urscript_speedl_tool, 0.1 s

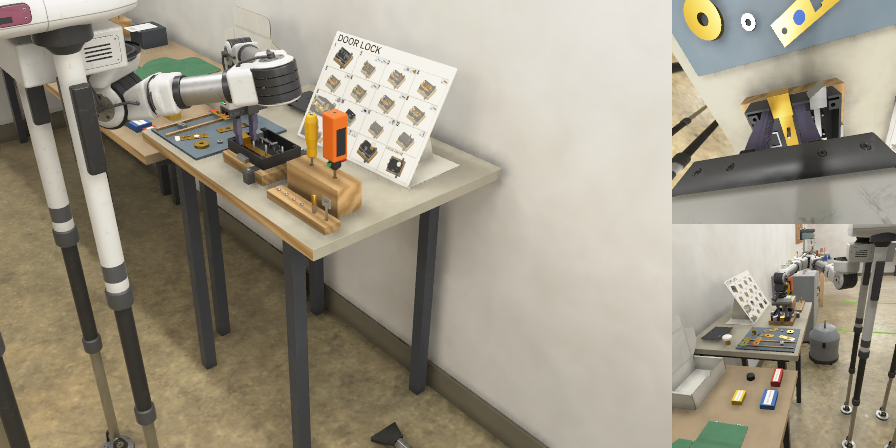R -235 755 1704, 0 100 -1, 78 1 63, 31. Base. Camera 1691, 0 51 86, 100 0 0

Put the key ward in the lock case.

speedl(in_tool([0.002, 0.001, -0.081, 0.00, 0.00, 0.00]), a=5)
rq_move(161)
set_base([0.000, 0.000, 0.00])
